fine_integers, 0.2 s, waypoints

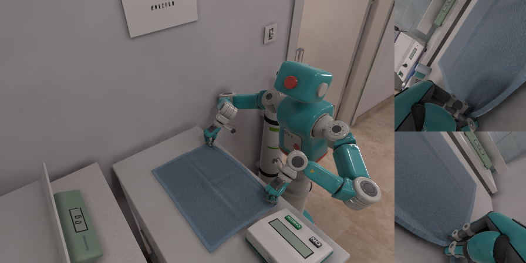R 367 -198 852, 10 -1 -100, 99 -14 10, 1, tips 10 23 84, 15 34 83, 4 33 84, -8 28 81, -18 30 72. L 375 146 851, 10 0 -100, -99 2 -10, 2, tips 10 -18 82, 13 -30 82, 2 -29 82, -8 -28 80, -18 -30 72. Camera 821 489 1573, -39 -68 -62, -83 55 -8
36681,-19831,85204,23113,20132,1010,70,984,2295,8391,1495,3396,8319,393,3315,8370,-845,2829,8066,-1766,2998,7243,37499,14588,85086,-21476,21925,-1059,167,993,-1765,8185,1285,-2979,8167,214,-2865,8183,-828,-2796,7987,-1760,-2990,7207

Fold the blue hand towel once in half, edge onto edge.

36688,-19818,85022,23119,20159,981,0,1218,4953,7343,1215,2049,7698,345,2530,7965,-836,2883,8054,-1781,3043,7201,37490,14584,84999,-21495,21935,-1040,0,1190,-3755,7486,1186,-1975,7665,330,-2369,7986,-824,-2785,7983,-1775,-2962,7201
